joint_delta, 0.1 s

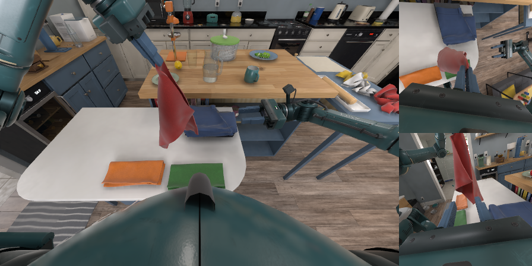R joints 68 60 -86 88 -9 60 -105, 471 -158 1081, 0 99 -10, 100 0 1, 44. L joints 88 35 -48 99 95 -102 -137, 469 111 1267, 21 -42 -88, -40 -86 31, 4. Torso joints 475. Base. Head 0 49. Camera 107 0 1400, 66 0 -75, 0 -100 0

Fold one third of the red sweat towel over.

L501493500502495498427496 B500500500
